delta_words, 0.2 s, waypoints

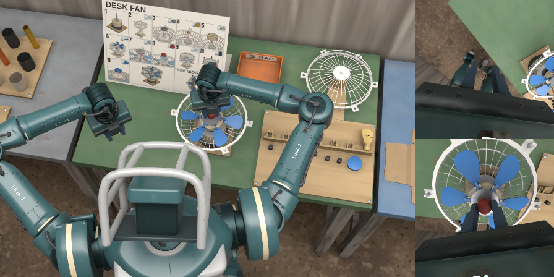R -42 1424 766, 0 100 2, 99 0 17, 27. L -314 1346 662, -1 100 1, 88 0 47, 29. Base. Camera 1574, -3 90 43, 100 4 0

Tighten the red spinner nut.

R right 1 away 1 cw 25 tipleft 1 close 27 L right 0 tipaway 0 B500500500
